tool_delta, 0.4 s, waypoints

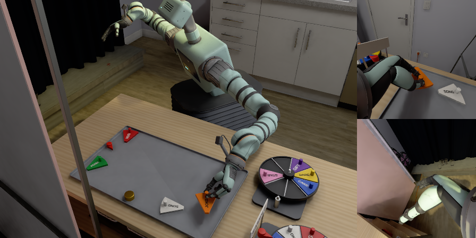R -369 670 1642, -27 42 -87, -84 34 42, 81, tips 13 -10 103, 18 89 104, 3 90 105. L 76 800 697, -76 63 -13, -18 -1 98, 1, tips 13 -28 104, 13 -47 105, 6 -37 56. Base. Camera 881, -1 59 81, 100 2 0

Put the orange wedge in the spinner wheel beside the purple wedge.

R500500500 L463538419498500496499t501487496i502513495m500500498 B500500500
